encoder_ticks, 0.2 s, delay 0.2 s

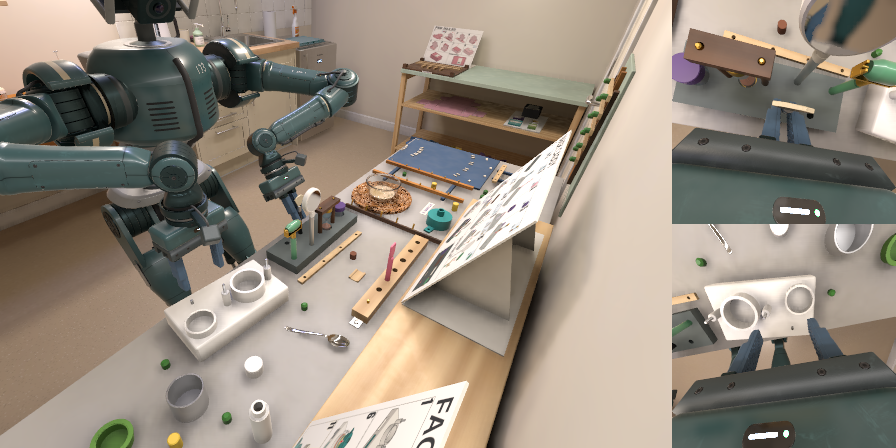R joints 103 54 -105 109 -84 84 -127, 439 -241 159, 0 0 -100, 0 -100 0, 63. L joints 88 30 -111 131 -138 84 -71, 392 86 80, 54 1 -84, 0 -100 -1, 10. Torso joints 363. Base. Camera 882 -489 605, -44 68 -59, 82 57 4
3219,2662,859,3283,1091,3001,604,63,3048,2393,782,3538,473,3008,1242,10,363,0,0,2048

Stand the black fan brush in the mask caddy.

3218,2661,858,3281,1091,3001,603,63,3036,2393,771,3528,456,2999,1244,0,363,0,0,2048
